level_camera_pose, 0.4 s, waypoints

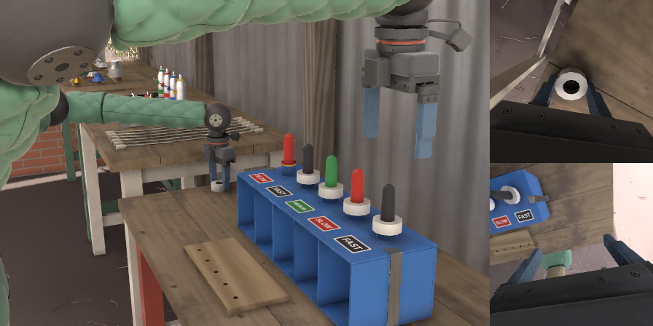R 205 211 796, 0 100 0, 37 0 -93, 110. L -90 591 1728, 0 100 0, 64 0 -77, 52. Base. Camera 611, -1 29 96, 100 2 0
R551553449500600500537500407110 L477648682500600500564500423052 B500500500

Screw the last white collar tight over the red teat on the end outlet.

L477647682500600500566500425042
